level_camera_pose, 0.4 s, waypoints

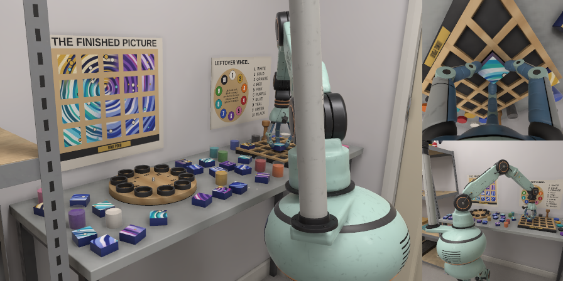R 285 390 1479, 0 100 -1, -86 0 51, 48, tips 0 -31 146, 28 16 146, -28 16 146. Base. Camera 1297, 1 25 97, 100 -2 0
R571598620500600499414500551048t500500500i500500500m500500500 B500500500

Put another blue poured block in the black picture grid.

R571601620500600499414500551028t500507497i488494496m513495495
